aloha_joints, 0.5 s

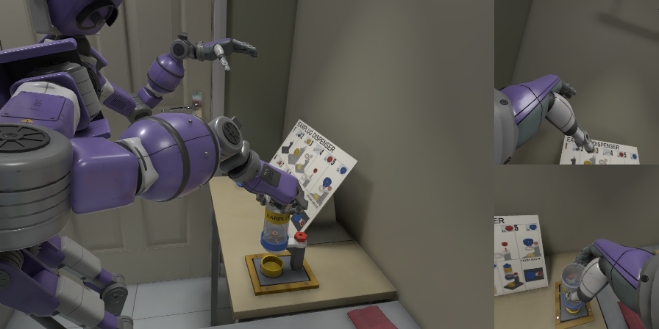R joints 127 101 -113 135 -137 54 -78, 432 -356 199, 34 37 -87, 74 -68 0, 50, tips 15 13 124, 24 78 125, 6 78 125, -10 43 56. L joints 65 37 -6 116 64 -55 47, 563 139 452, 37 -83 -41, -85 -11 -52, 96, tips 15 12 123, 21 -106 124, 4 -106 125, -13 -107 122. Torso joints 448. Base. Camera 102 -815 532, 43 81 -40, 89 -45 6
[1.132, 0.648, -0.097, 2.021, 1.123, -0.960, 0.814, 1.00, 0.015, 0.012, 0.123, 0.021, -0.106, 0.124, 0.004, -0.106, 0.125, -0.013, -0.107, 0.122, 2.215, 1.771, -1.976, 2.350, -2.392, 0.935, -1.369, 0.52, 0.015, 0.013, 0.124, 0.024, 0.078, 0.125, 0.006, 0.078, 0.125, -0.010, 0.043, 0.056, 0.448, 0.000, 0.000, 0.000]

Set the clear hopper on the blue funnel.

[1.132, 0.648, -0.097, 2.021, 1.123, -0.960, 0.815, 1.00, 0.015, 0.012, 0.123, 0.021, -0.106, 0.124, 0.004, -0.106, 0.125, -0.013, -0.107, 0.122, 2.213, 1.773, -1.973, 2.347, -2.384, 0.928, -1.382, 0.56, 0.015, 0.012, 0.124, 0.024, 0.079, 0.125, 0.006, 0.080, 0.125, -0.010, 0.043, 0.056, 0.448, 0.000, 0.000, 0.000]
